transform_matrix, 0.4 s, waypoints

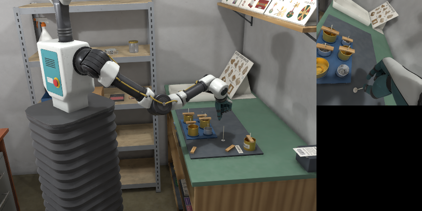R 592 -434 148, -1 0 -100, 95 31 -1, 5, tips 15 33 124, 15 61 125, 6 44 74, -10 40 66, -21 39 59. Base. Camera -765 -1285 850, 67 64 -37, 68 -73 -3
matrix: -0.309 0.951 -0.007 0.592 0.951 0.309 0.002 -0.434 0.004 -0.006 -1.000 0.148; gripper: 0.005; thumb: 0.015 0.033 0.124; index: 0.015 0.061 0.125; middle: 0.006 0.044 0.074; ring: -0.010 0.040 0.066; little: -0.021 0.039 0.059
base: 0.000 0.000 0.000

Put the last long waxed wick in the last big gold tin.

matrix: -0.309 0.951 -0.002 0.601 0.951 0.309 -0.004 -0.456 -0.003 -0.003 -1.000 0.117; thumb: 0.014 0.033 0.124; index: 0.015 0.060 0.126
